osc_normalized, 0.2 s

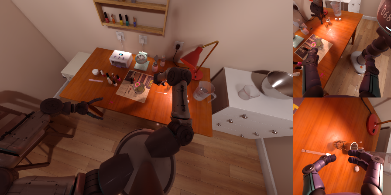R 379 -406 134, 13 -61 -78, -24 -79 57, 19, tips 0 -16 84, 8 15 85, -8 15 85. L 296 75 344, -16 -76 -63, -92 35 -18, 83, tips 0 50 96, 8 -49 97, -8 -49 97. Camera 36 -32 791, 40 -23 -89, -50 -87 0

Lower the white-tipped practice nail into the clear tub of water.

[0.017, 0.098, -0.046, 0.192, 0.241, 0.319, 0.54, 0.000, 0.000, 0.000, 0.000, 0.000, 0.000, 0.000, 0.000, 0.000, 0.000, 0.000, 0.000, 0.000, 0.000, 0.000, -1.00, 0.000, 0.000, 0.000, 0.000, 0.000, 0.000, 0.000, 0.000, 0.000]
